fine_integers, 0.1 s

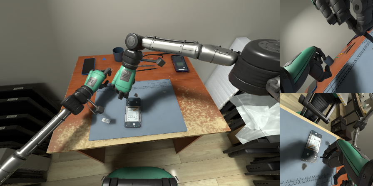R 458 62 842, 20 15 -97, -93 32 -14, 1, tips 13 35 124, 21 50 123, 4 52 123, -9 33 67, -19 34 62. L 574 161 824, 74 -24 -63, -53 37 -76, 11, tips 17 -29 106, 18 -65 108, 7 -44 74, -10 -40 66, -21 -39 60. Base. Head 0 44. Camera 148 0 1258, 60 0 -80, 0 -100 0
45773,6238,84197,-16906,23391,102,66,1299,3531,12443,2097,4979,12276,413,5216,12318,-871,3283,6719,-1947,3381,6221,57425,16140,82431,-12325,20819,-8623,1061,1738,-2859,10626,1781,-6477,10775,654,-4363,7403,-957,-4004,6592,-2086,-3923,5967,0,0,0,25,7664

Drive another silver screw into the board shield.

45797,6242,84062,-16906,23392,101,0,1223,3841,12368,2092,4904,12264,444,4997,12247,-875,3195,6782,-1897,3340,6252,57410,16133,82444,-12325,20819,-8623,1114,1728,-2803,10649,1800,-6473,10777,654,-4367,7417,-962,-3998,6584,-2061,-3925,5979,1,6,3,38,7662
